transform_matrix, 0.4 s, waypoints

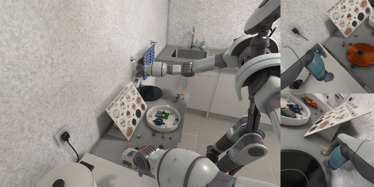R 827 -265 850, 6 0 -100, 11 99 0, 8, tips 21 38 153, 23 78 155, 9 54 93. L 522 500 955, 1 0 -100, -95 31 -1, 50, tips 21 -10 153, 21 -106 155, 8 -54 93. Base. Camera 301 879 1702, 33 -76 -56, -93 -37 -4
right matrix: -0.991 0.115 0.065 0.827 0.115 0.993 -0.005 -0.265 -0.065 0.003 -0.998 0.850; gripper: 0.008; thumb: 0.021 0.038 0.153; index: 0.023 0.078 0.155; middle: 0.009 0.054 0.093
left matrix: -0.306 -0.952 0.006 0.522 -0.952 0.306 0.001 0.500 -0.003 -0.005 -1.000 0.955; gripper: 0.050; thumb: 0.021 -0.010 0.153; index: 0.021 -0.106 0.155; middle: 0.008 -0.054 0.093
base: 0.000 0.000 0.000

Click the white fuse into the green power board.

right matrix: -0.991 0.115 0.064 0.830 0.114 0.993 -0.014 -0.249 -0.066 -0.006 -0.998 0.845; thumb: 0.022 0.037 0.153; index: 0.024 0.078 0.155; middle: 0.008 0.054 0.093
left matrix: -0.306 -0.952 0.006 0.522 -0.952 0.306 0.000 0.500 -0.002 -0.006 -1.000 0.955; gripper: 0.049; middle: 0.008 -0.054 0.092
